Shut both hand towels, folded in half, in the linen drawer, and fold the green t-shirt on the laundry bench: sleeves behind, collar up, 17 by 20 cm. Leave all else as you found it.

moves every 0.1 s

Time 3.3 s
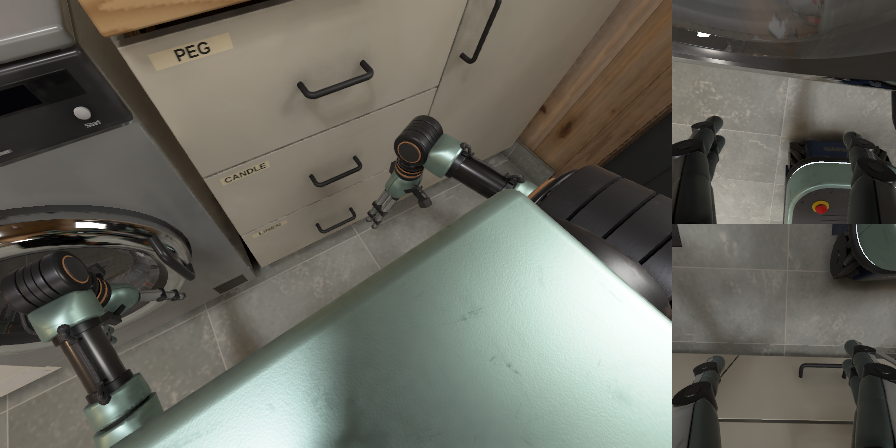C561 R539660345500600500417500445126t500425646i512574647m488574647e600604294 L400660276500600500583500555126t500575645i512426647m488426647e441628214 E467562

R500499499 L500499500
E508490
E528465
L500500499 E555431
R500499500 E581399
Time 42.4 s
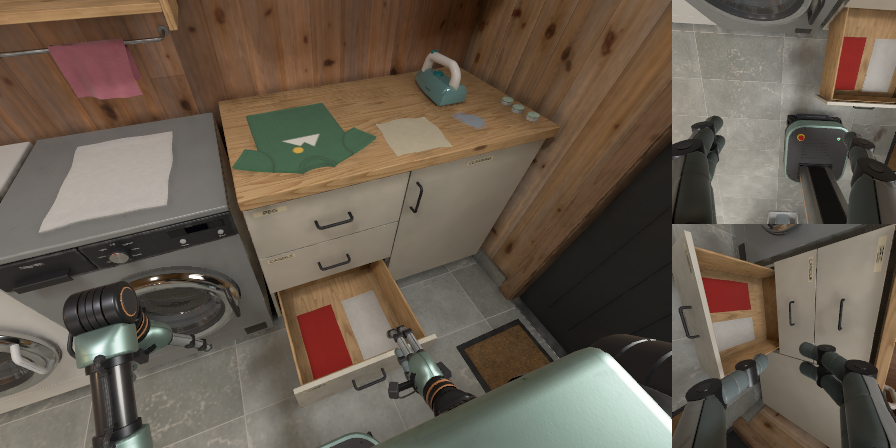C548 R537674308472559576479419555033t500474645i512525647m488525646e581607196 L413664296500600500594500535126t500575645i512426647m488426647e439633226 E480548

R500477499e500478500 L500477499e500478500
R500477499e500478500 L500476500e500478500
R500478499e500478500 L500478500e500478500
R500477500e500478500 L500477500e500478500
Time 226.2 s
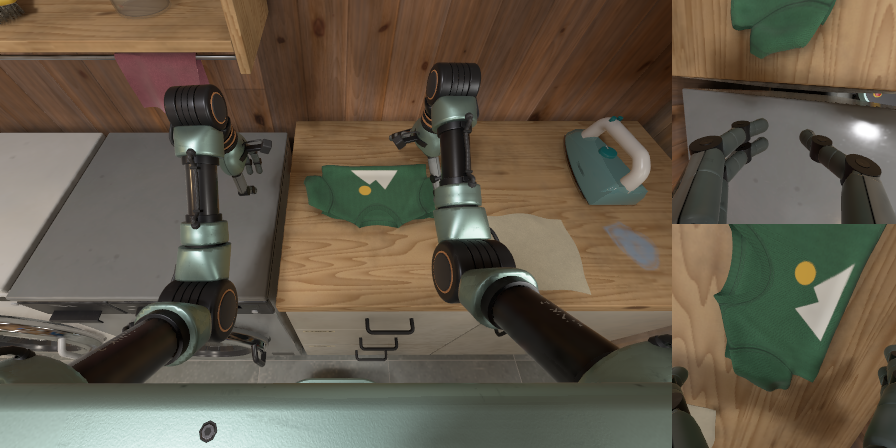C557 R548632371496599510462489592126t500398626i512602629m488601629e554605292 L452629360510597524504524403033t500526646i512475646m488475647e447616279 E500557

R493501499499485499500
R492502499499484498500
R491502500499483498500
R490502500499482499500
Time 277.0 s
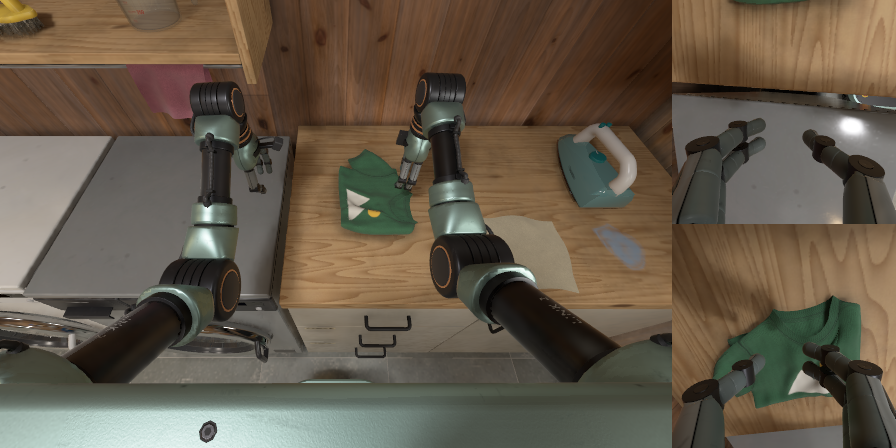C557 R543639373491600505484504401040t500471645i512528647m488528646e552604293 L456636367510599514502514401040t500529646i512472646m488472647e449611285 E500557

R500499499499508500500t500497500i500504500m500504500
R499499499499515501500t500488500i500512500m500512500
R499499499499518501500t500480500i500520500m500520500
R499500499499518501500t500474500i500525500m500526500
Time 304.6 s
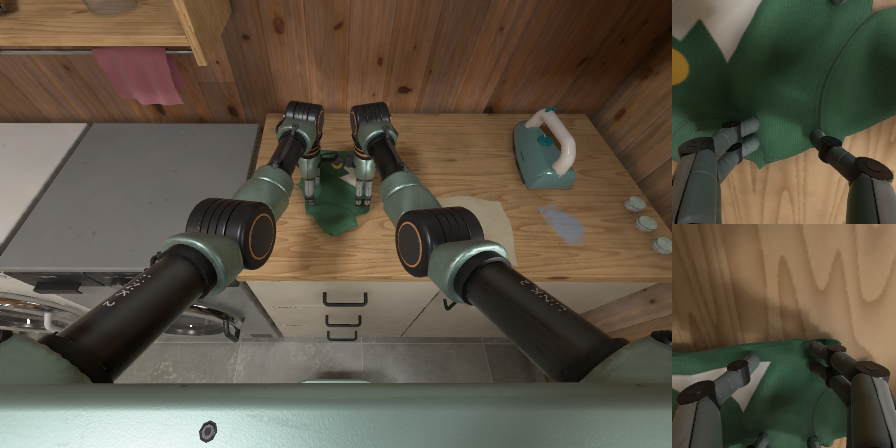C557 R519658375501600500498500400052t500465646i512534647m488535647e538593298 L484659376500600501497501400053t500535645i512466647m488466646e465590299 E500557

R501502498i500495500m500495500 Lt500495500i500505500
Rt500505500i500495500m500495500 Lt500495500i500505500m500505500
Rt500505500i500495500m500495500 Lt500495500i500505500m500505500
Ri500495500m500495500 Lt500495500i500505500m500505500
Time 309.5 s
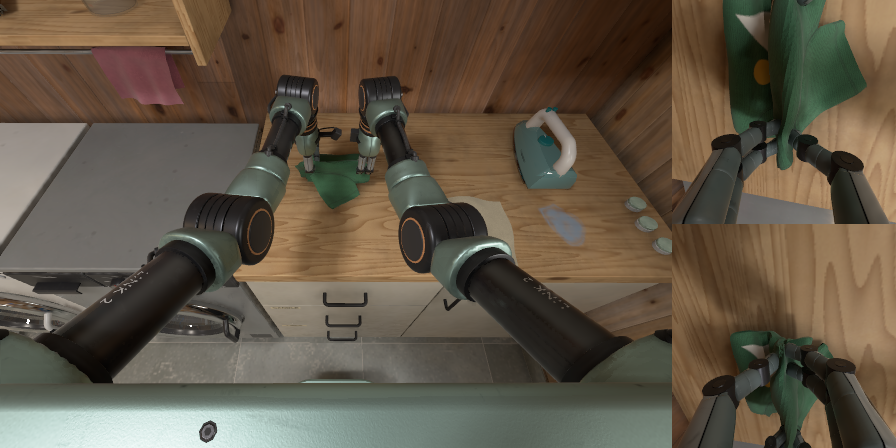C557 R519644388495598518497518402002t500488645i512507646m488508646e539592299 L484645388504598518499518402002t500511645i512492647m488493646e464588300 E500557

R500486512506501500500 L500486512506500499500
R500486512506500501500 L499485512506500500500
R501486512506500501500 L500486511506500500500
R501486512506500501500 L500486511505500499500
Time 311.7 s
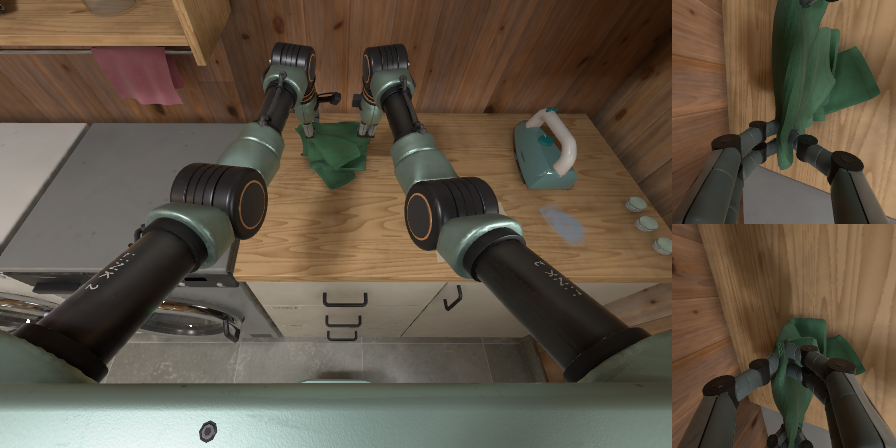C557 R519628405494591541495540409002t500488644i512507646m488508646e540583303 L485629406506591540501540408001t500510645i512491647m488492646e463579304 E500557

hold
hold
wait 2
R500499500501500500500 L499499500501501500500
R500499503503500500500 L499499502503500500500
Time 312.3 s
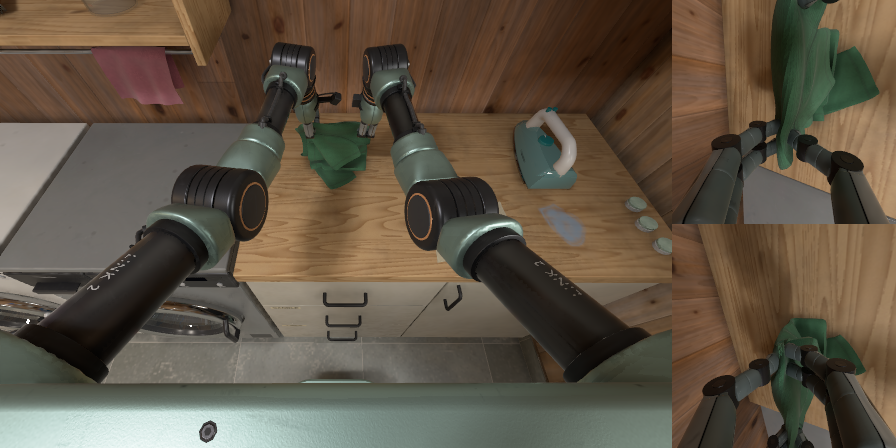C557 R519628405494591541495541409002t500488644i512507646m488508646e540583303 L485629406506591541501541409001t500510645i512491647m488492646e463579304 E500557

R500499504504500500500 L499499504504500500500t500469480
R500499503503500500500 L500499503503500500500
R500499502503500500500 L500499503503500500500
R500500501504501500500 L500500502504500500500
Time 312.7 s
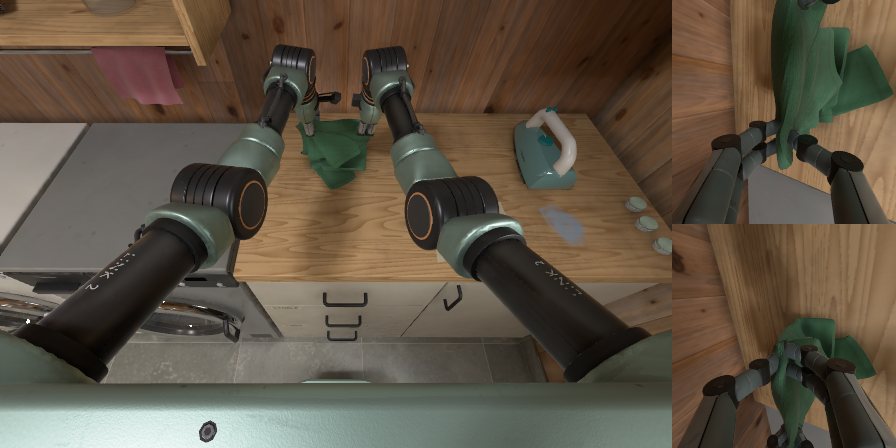C557 R519628408494589545495544410002t500488644i512507646m488508646e540583303 L485628408506589544501544410001t500510645i512491647m488492646e463579304 E500557

R500501500505501500500 L500501500505500500500
R500500500505500500500 L500500500505500500500
R500501500504500500500t500531481 L499500499504500500500
R500502499504500500500 L500501499504500500500
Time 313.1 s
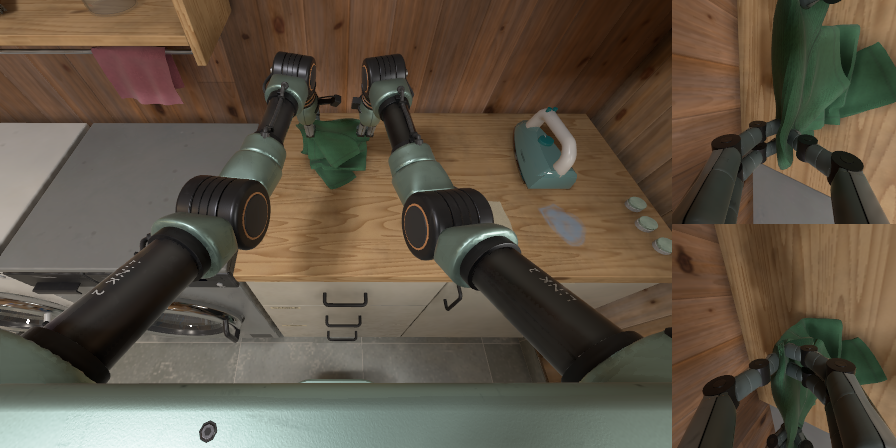C557 R519629409494586551494550414002t500489644i512507646m488508646e540587301 L485629410506586550501550413001t500510645i512491647m488492646e464583302 E500557

R500505498 L500504498
R501508497500500500500 L500506497
R501509496497500500500 L499508495498500501500
R500508494496500500500 L499510493496500501500
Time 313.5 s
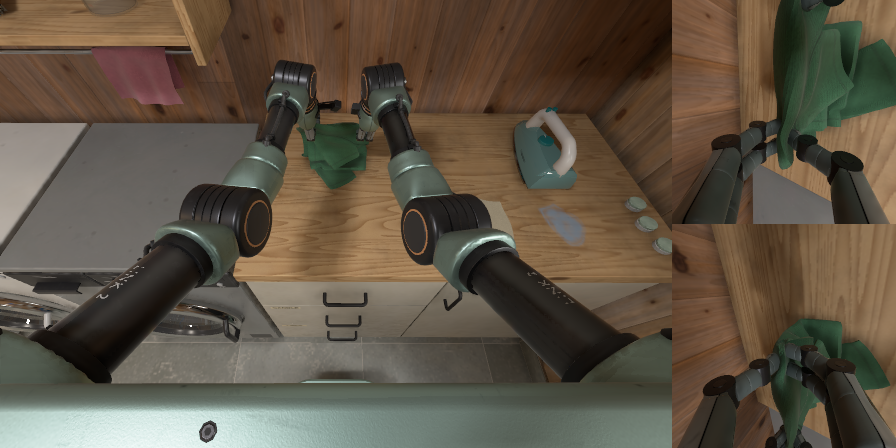C557 R519632409494586551494551414002t500489644i512507646m488508646e540588301 L485632410506585552501552414001t500510645i512491647m488492646e464585301 E500557

R500507492496500500500 L499508492496500500500
R500506490496500500500 L499506491495500500500
R500504488495499500500 L500504489495501501500
R500503487495499500500 L500503487495501501500
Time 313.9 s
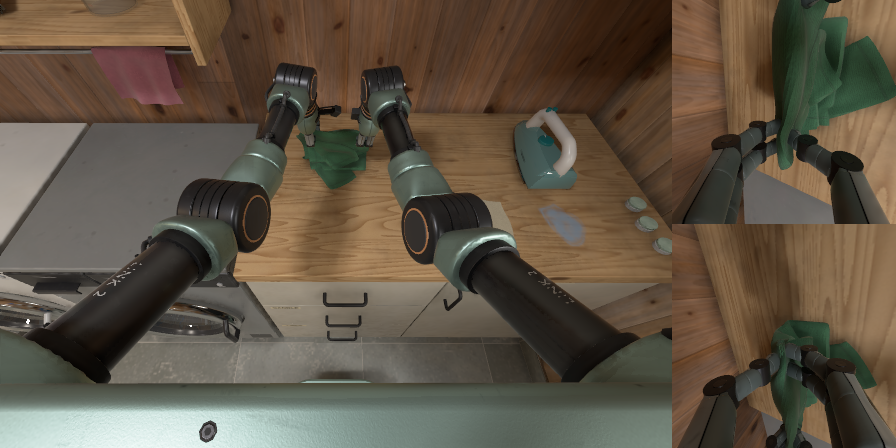C557 R519636405494589545495545411002t500489644i512507646m488508646e540589300 L485635407505589545500545411001t500510645i512491647m488492646e464584302 E500557

R500503487495500499500 L500504486495500500500
R500504486494500499500 L499503486495500500500
R499504486494500499500 L499504485494500501500
R500505487495500500500 L499505486494501501500
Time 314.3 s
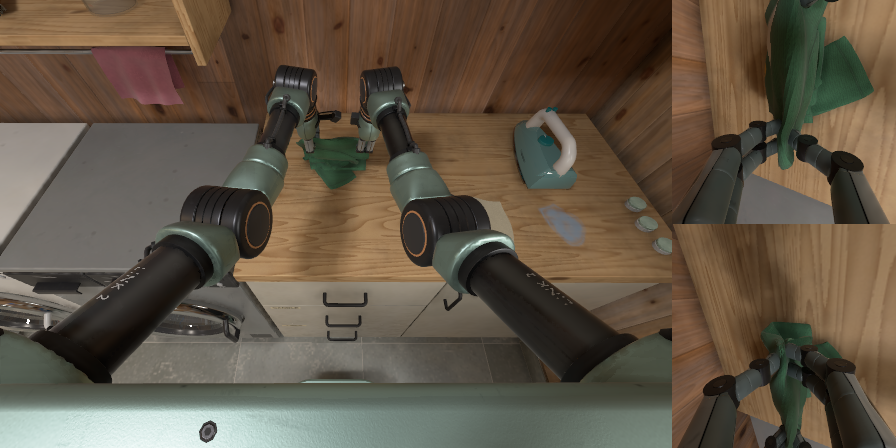C557 R519637401494592539496538408002t500489644i512507646m488508646e539589300 L484637402505592539500539408001t500510645i512491647m488492646e464586301 E500557

R500505487495500500500 L500505487495501500500
R500506487495499500500 L499506487495500500500
R500506488495499500500 L499506487495500500500
R500507488495500500500 L499506488495500500500
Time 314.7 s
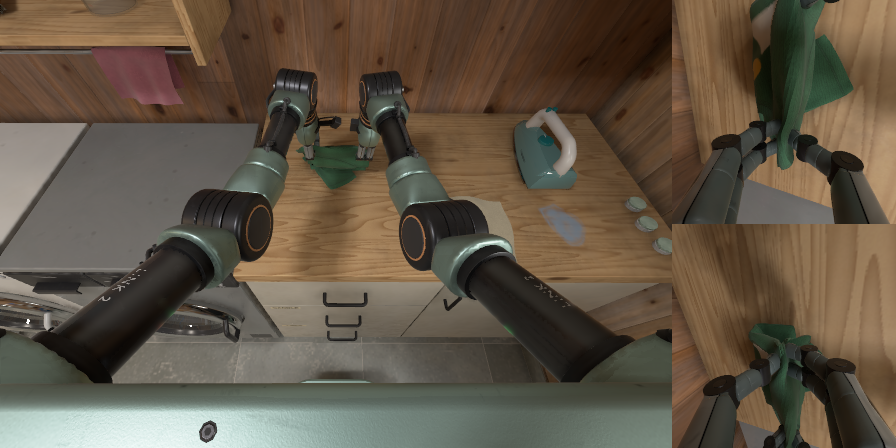C557 R519640396494595532496532405001t500489644i512507646m488508646e539591299 L484640397505595532499532405001t500510645i512492647m488492646e464587300 E500557

R500508488495500500500 L499508488495500500500
R500508488495500500500i500475486 L499508488495500500500
R500508489495500500500 L499508487495501500500
R500507489495500500500 L499507488495501500500
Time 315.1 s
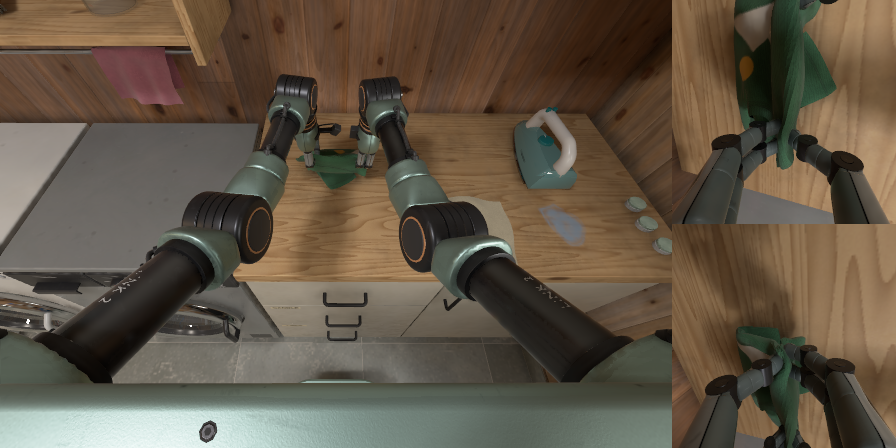C557 R519645391494597524496524403000t500492643i512507646m488506645e539591299 L484645392505597524498524403001t500510645i512492647m488492646e464588300 E500557

R500507489496499500500 L499507489495500500500
R500507489496499500500 L499507489496500500500
R500508489496500500500 L499508489496500500500
R500507490496500500500 L499507489496500500500
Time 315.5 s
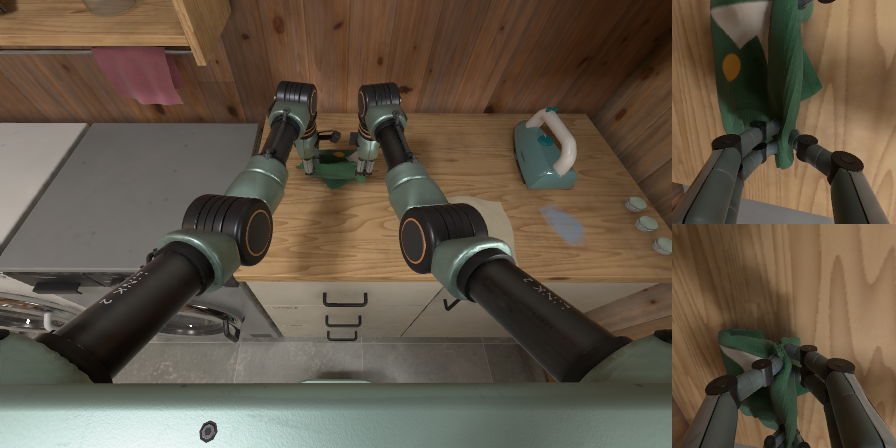C557 R518648388494598519497518402000t500492643i512507646m488506645e539592298 L484648389505598519498519402001t500510645i512492647m488492646e464589299 E500557

R500507490496500500500 L499506490496500500500
R501506490497500500500 L499506490497500500500
R501506490497500500500 L499506490497500500500
R500505490497500500500 L499505489497501500500
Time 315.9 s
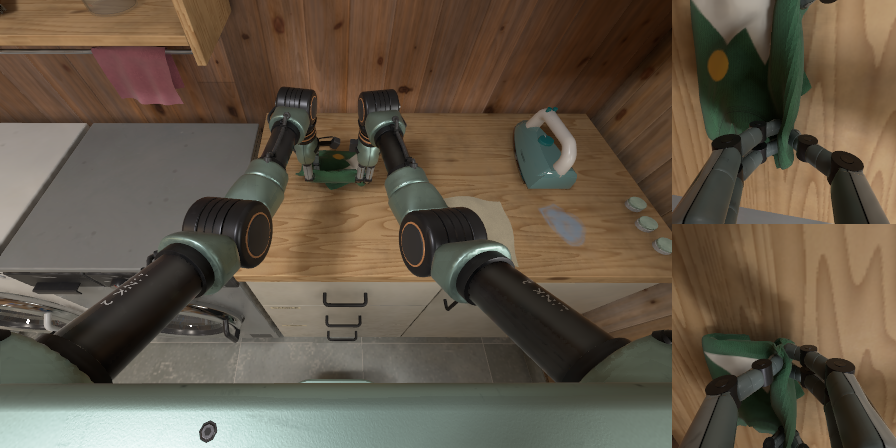C557 R519652384494599513497513401000t500492643i512507646m488506645e539593298 L484651385505599513498513401001t500511645i512492647m488492646e463590299 E500557

R500503490497500500500 L499504489497501500500
R500503490 L499503489497500500500
R500503490498500501500 L499503490498500499500
R501503490498500501500 L500503490498500499500
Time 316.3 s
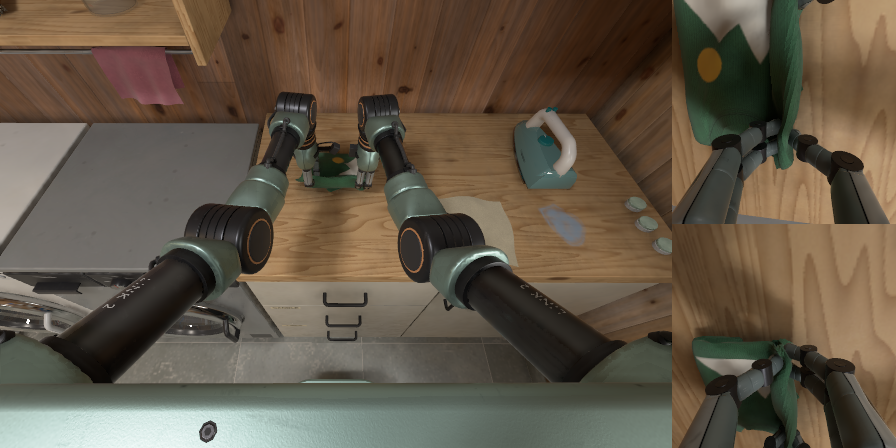C557 R518653380494599509497509400000t500492643i512507646m488506645e539595296 L484653381506599509498510400001t500511645i512492647m488492646e464592297 E500557

R501502491498500501500 L499502490
R501502491 L500500491498500500500
R501500494499499500500
hold
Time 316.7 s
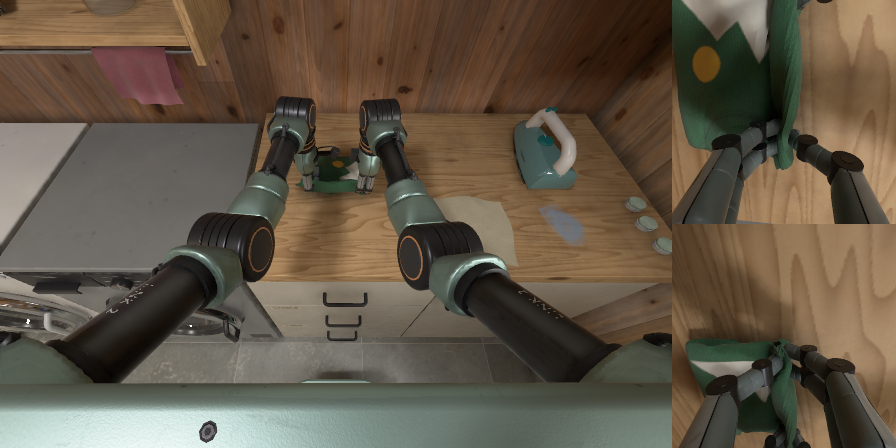C557 R519654377493599508497508400000t500492643i512507646m488506645e539598294 L484654378507600507498507400001t500511645i512492647m488492646e464594296 E500557

hold
hold
R500499496499501501500 L499499496500500499500
R500499494 L499498494500500498500
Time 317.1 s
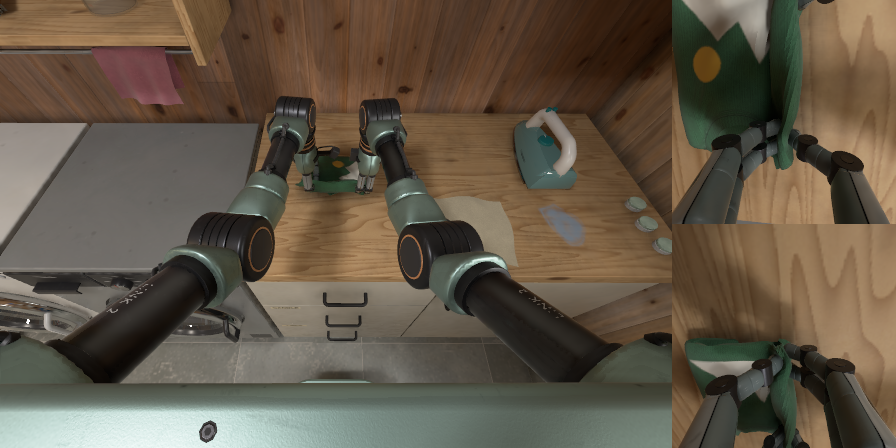C557 R519654377493599507498507400000t500492643i512507646m488506645e539597295 L484654378507600507498507400001t500511645i512492647m488492646e464595295 E500557

R501498492499500502500 L499498492499500498500
R501498491499500502500 L500498491499500498500
R501499491499500502500 L500499491499500498500
R500499491499500502500 L500499490498500497500
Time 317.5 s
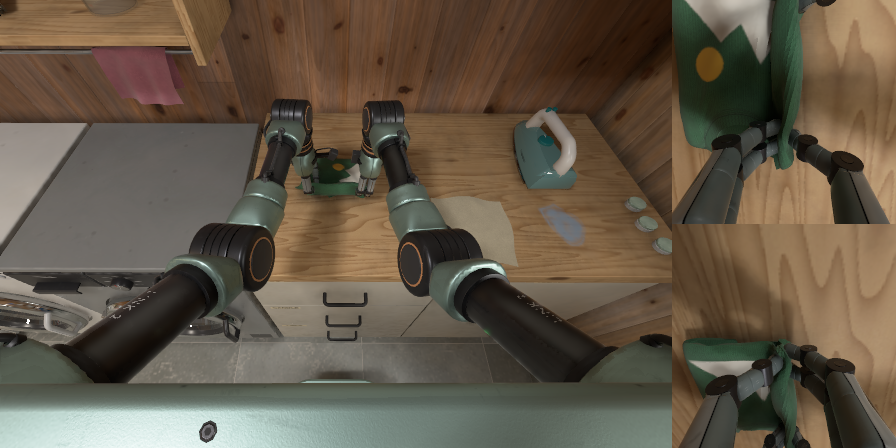C557 R519654374490599505497505400000t500492643i512507646m488506645e539600293 L484654375510599506498506400001t500511645i512492647m488492646e464598293 E500557

R500499491499500502500 L499499491
R500499492499500502500 L499499492499501498500
R501500492499500502500 L499499492499501498500
R501499493499500502500 L499498493499500498500
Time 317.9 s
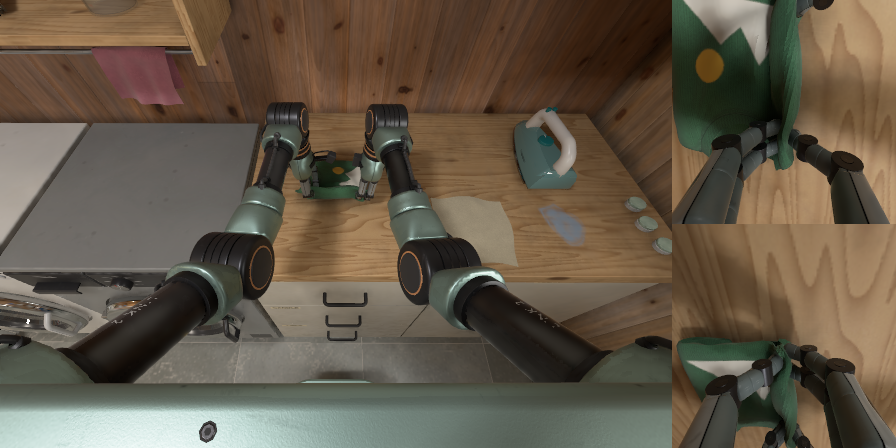C557 R519654371487599504497504400000t500492643i512507646m488506645e540603290 L484654372513599504498504400001t500511645i512492647m488492646e463601291 E500557

hold
hold
hold
hold
R500498497500500501500t500524485i500479488m500481490 L500499497500500499500t500473483i500523487m500521488
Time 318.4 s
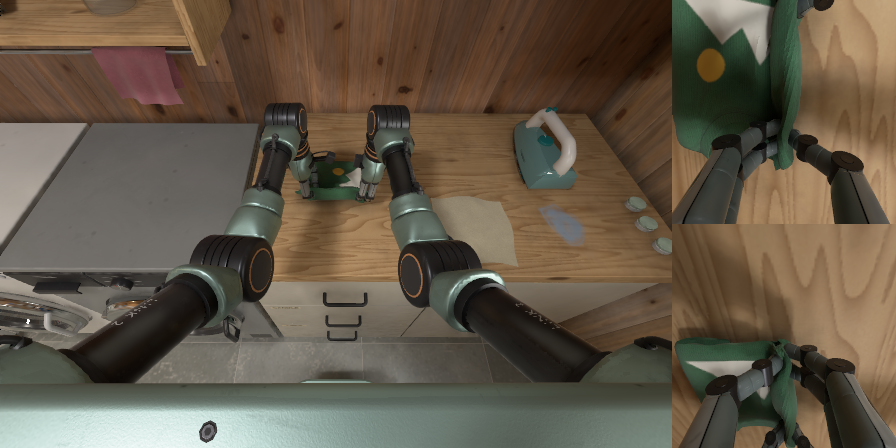C557 R519654371486599503497503400000t500492643i512507646m488506645e540603290 L484654372514599504498504400001t500511645i512492647m488492646e463602291 E500557

R501497496t500507495i500495496m500497497 L500498496500500498500t500490493i500506495m500505496
R501497496499501502500t500486501i500515500m500516501 L499497496499500498500t500511500i500486500m500486500
R501496496499501503500t500478502i500522500m500523501 L499496496499500498500t500519501i500479501m500479501
R501496496499501503500t500476503i500523501m500524502 L499496496499500497500t500522502i500477501m500477501
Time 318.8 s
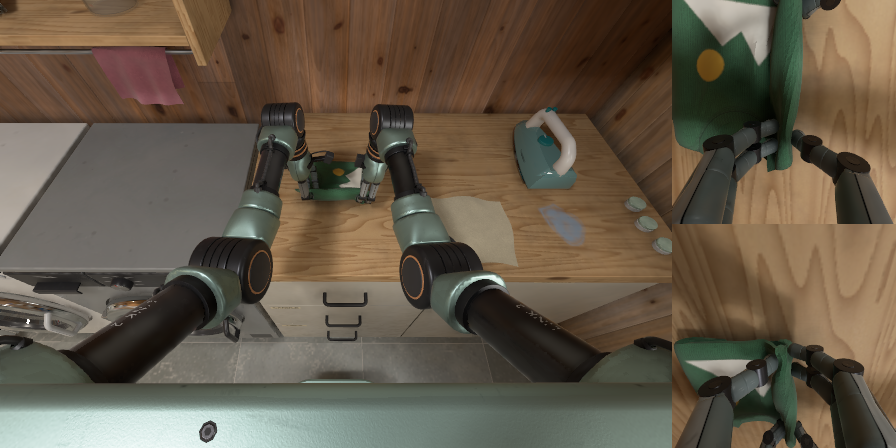C557 R519653370483599503496502400017t500482644i512517646m488517646e541604289 L484653371517599503498503400018t500518644i512483646m488483646e462603290 E500557

R500497496499500503500t500485502i500514501m500514501 L500496496t500514501i500486500m500486501
R500496496t500495500i500505500m500505500 L500496496500500498500t500505500i500495500m500495500
R500497496500500502500 L500497496500501498500t500499500
R500498497500501502500t500502500i500499500m500499500 Li500501500m500501500
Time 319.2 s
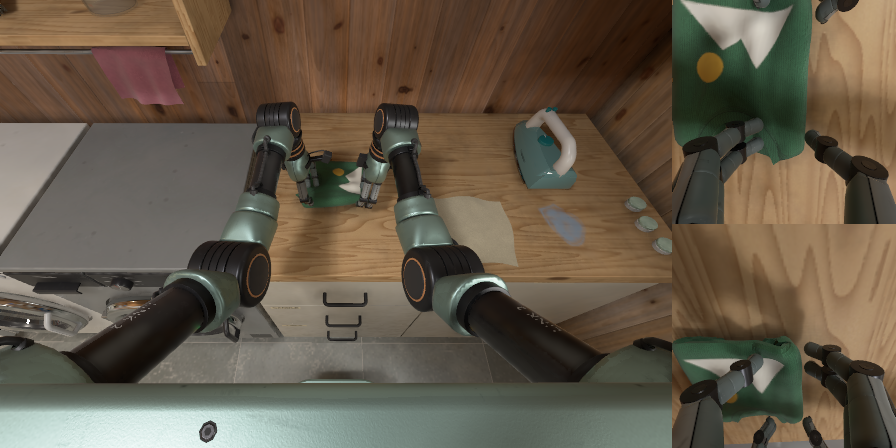C557 R519652368480598502496501400044t500469645i512530647m488530647e542605289 L484652369520598502498503400044t500531645i512470647m488470647e461604289 E500557

Rt500501500 L500499498500500499500t500499500
Li500501500
L500499499
hold
hold
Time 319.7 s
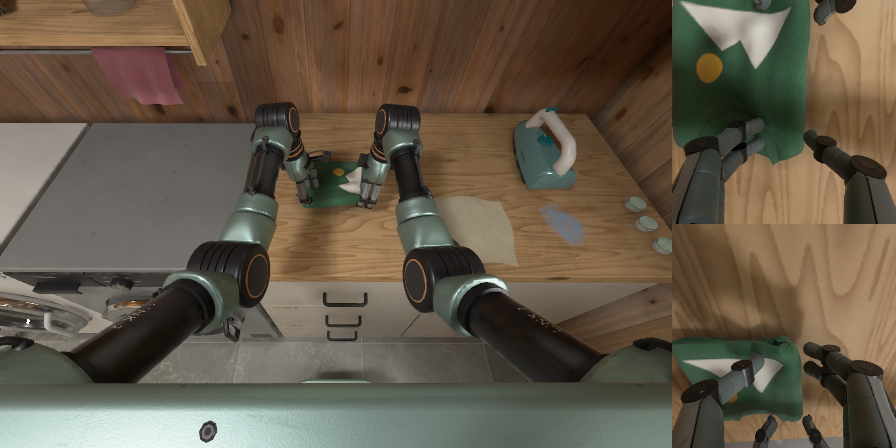C557 R519652368479598502495501400042t500470645i512529647m488529647e542606288 L484652369521598502498503400042t500530645i512471647m488471647e461604289 E500557

hold
L500498500
hold
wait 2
R502493499 L498494498
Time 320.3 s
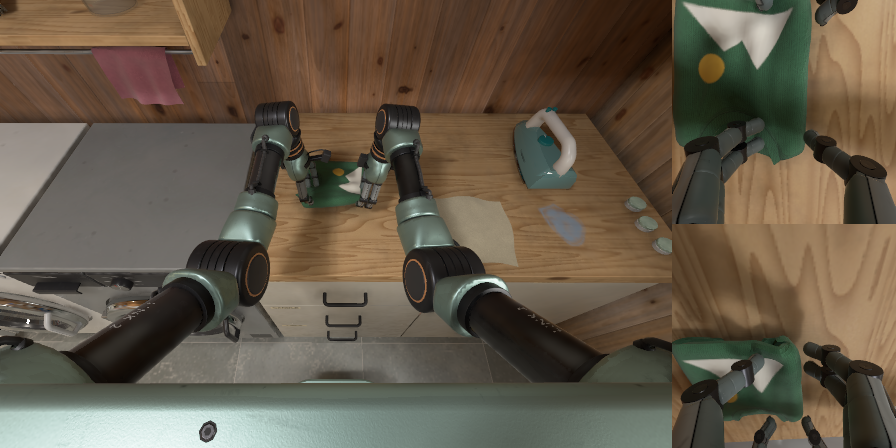C557 R519652368479598502495501400042t500470645i512529647m488529647e542606288 L484652370521598502498503400042t500530645i512471647m488471647e461604290 E500557

R504487499500501501500 L496488498500500499500
R506483500500502501500 L494483499
R506483499499502501500 L493483499499500498500
R508483500499502502500 L491483500
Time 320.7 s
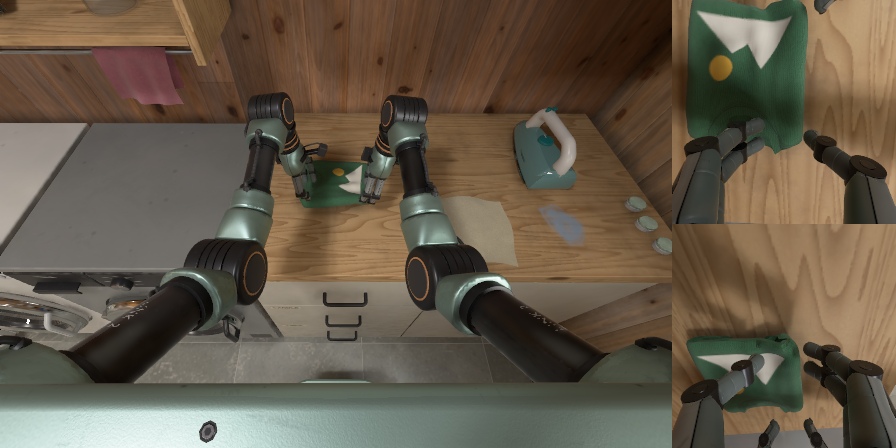C557 R521647368478598502493500400042t500470645i512529647m488529647e543605289 L482647370522597502498502400042t500530645i512471647m488471647e460603290 E500557

R509484500499502502500 L489485499500500498500
R511487500500502500500 L489486498502500500500
R512490500500502498500 L487489497502499502500
R514492500500502497500 L485490497502499503500
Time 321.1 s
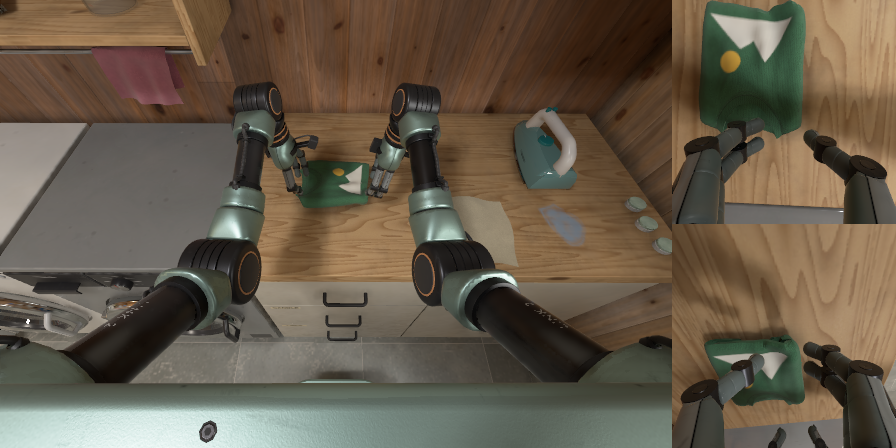C557 R525642369478597502490499401042t500470645i512529647m488529647e546605291 L477641369523597503499504400042t500530645i512471647m488471647e457604290 E500557

R515492500501502496500 L484491497503498504500
R517492501501502495500 L483492496503498504500
R518493501501502496500 L482493495503499504500
R519494501501502496500 L480493495503499504500
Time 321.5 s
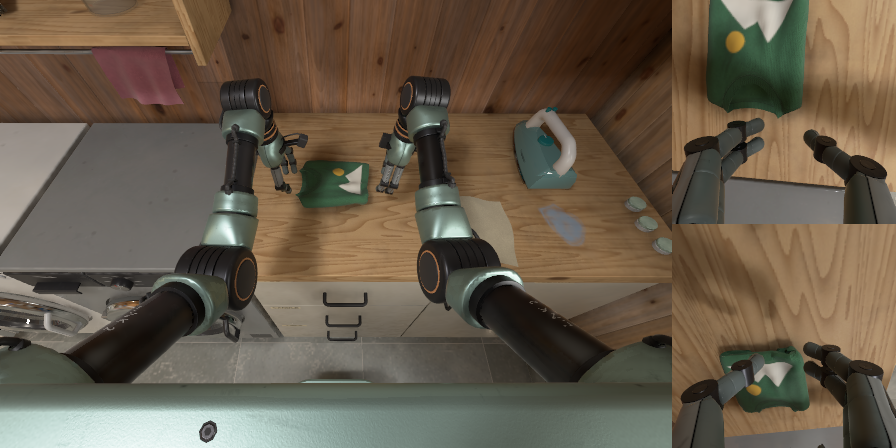C557 R532639370483599503487501401042t500470645i512529647m488529647e548604291 L470638369517598508500508400042t500530645i512471647m488471647e456607288 E500557

R519496501500502496500 L480494495503499503500
R519496501500502496500 L480495495503499503500
R519497501501502496500 L480497494502499503500
R517497501501501497500 L481498494502499503500
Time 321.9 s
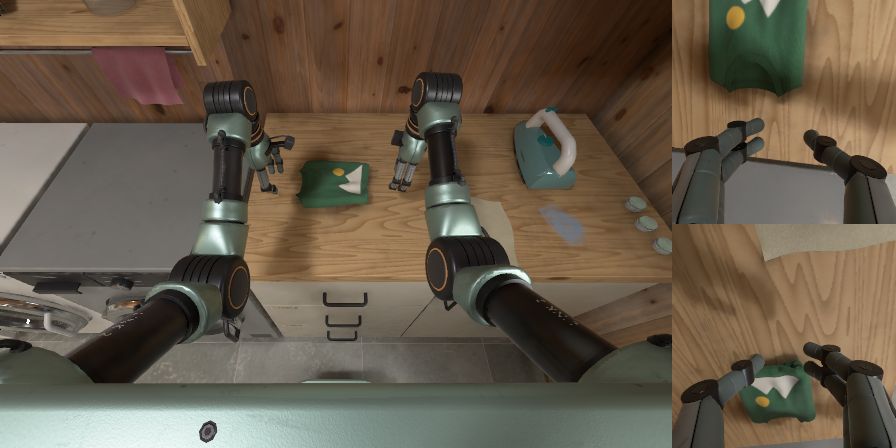C557 R540638371489599505484503401042t500470645i512529647m488529647e551604292 L461637367513598512501512401042t500530645i512471647m488471647e452610286 E500557

R515498501500501497500 L484498495502499503500
R510498500 L491499497
hold
hold
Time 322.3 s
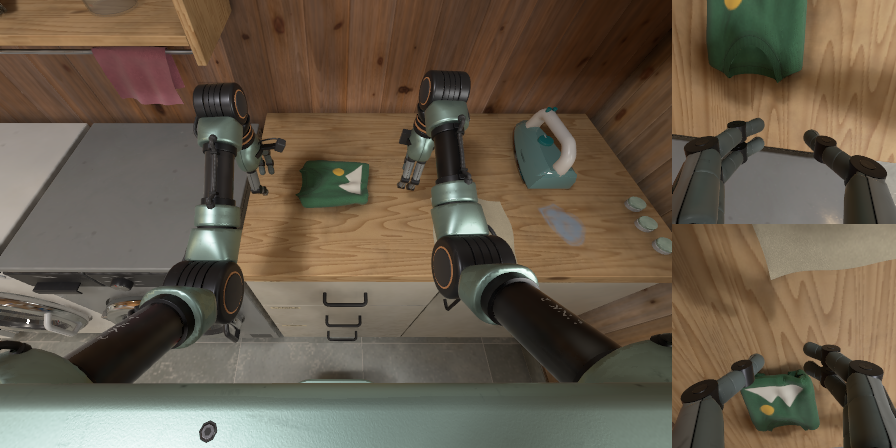C557 R545638371492600505483503401042t500470645i512529647m488529647e553604293 L457637366510599514502514401042t500530645i512471647m488471647e450611285 E500557

L500499499
hold
hold
R499499499
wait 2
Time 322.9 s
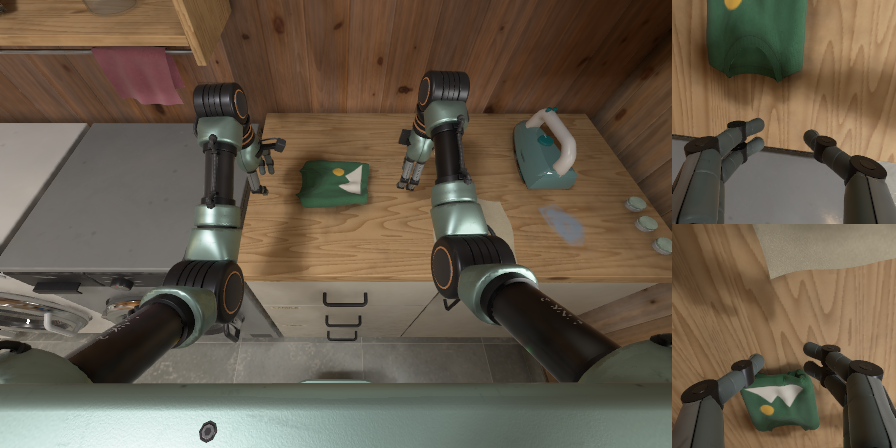C557 R544638372492600505483503401042t500470645i512529647m488529647e553604293 L457637366510599514502514401042t500530645i512471647m488471647e450611285 E500557

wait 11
R495499501t500492500i500509500m500508500
R489499503t500483500i500517500m500517500
R485499504501500500500t500479500i500521500m500521500
R484500504t500485500
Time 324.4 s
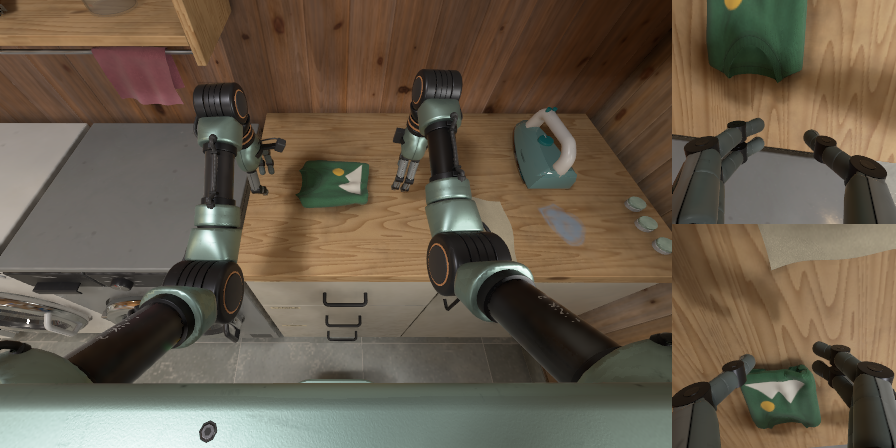C557 R541638373492600504483503401062t500459646i512539647m488539647e551603294 L457637366510599514502514401042t500530645i512471647m488471647e450611285 E500557

R484500504
R483500505
R483501505
R483501505
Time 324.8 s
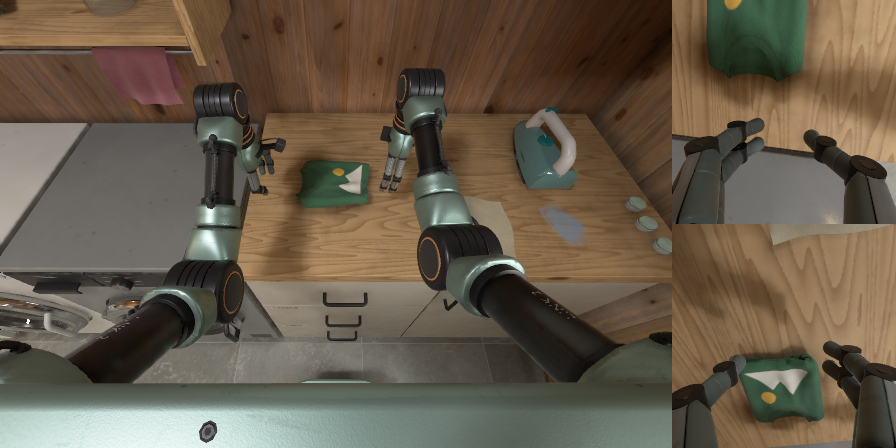C557 R534638375492600505483504401085t500448646i512551647m488551647e547600295 L457637366510599514502514401042t500530645i512471647m488471647e450611285 E500557

R483502505
R483502505
R483503505501501501500
R484503505
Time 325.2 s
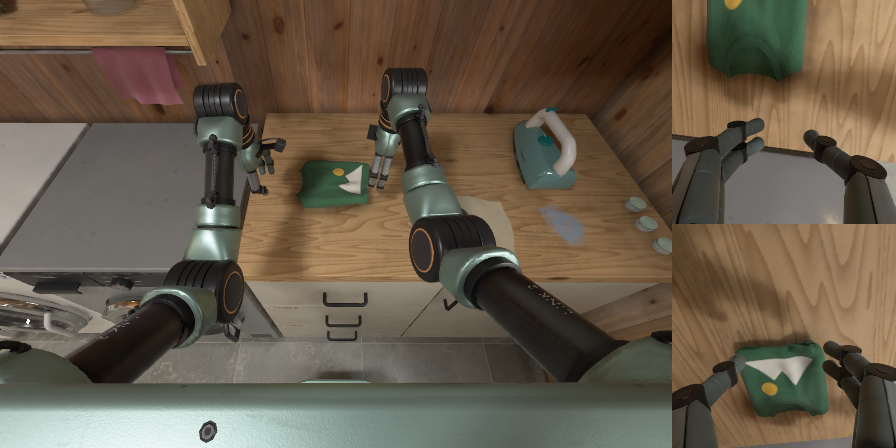C557 R527640378491599505483504402085t500448646i512551647m488551647e543596297 L457637366510599514502514401042t500530645i512471647m488471647e450611285 E500557

R484504504
R485505505
R485509505
R486512505
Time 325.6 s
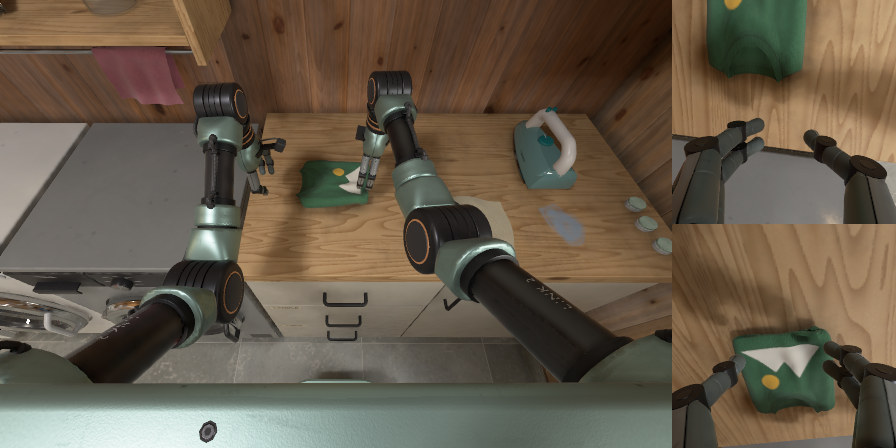C557 R520643381491599506482504402085t500448646i512551647m488551647e541592299 L457637366510599514502514401042t500530645i512471647m488471647e450611285 E500557

R489513503
R493513501
R497513499
R500513499
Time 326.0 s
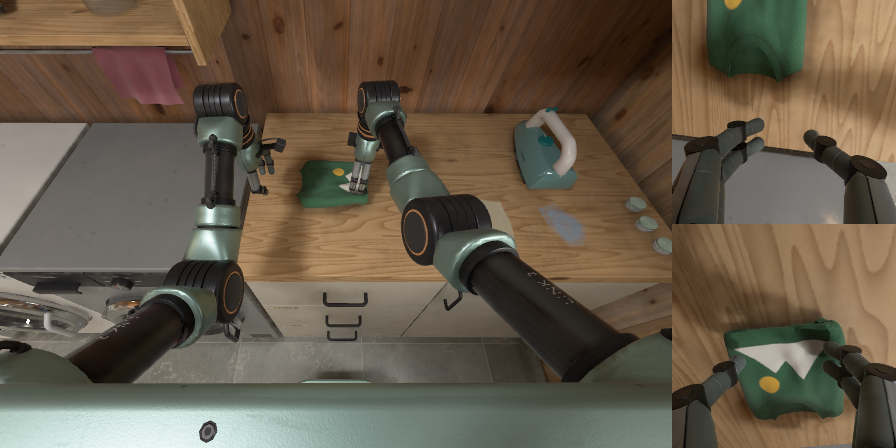C557 R516649382491599506483504402085t500448646i512551647m488551647e540589300 L457637366510599514502514401042t500530645i512471647m488471647e450611284 E500557

R501512499
R501510498
R500506498
hold
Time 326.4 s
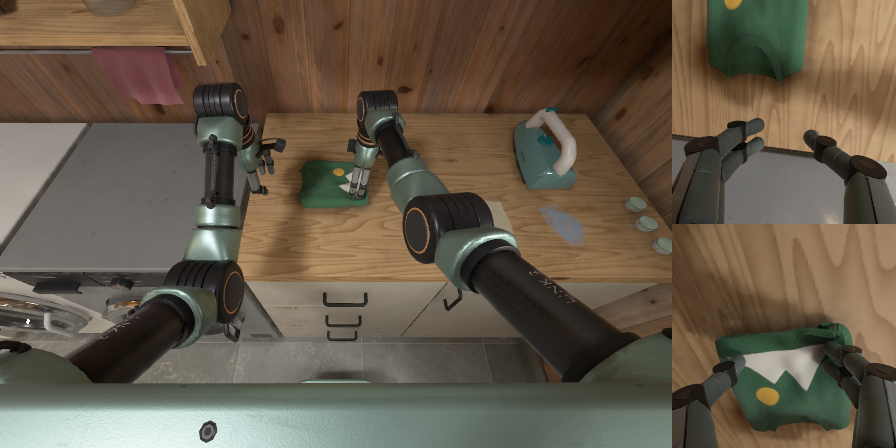C557 R517654382491599506482504402085t500448646i512551647m488551647e540588301 L457637366510599514502514401042t500530645i512471647m488471647e450611285 E500557

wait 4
R501499498
hold
hold
R501499497
R501500498
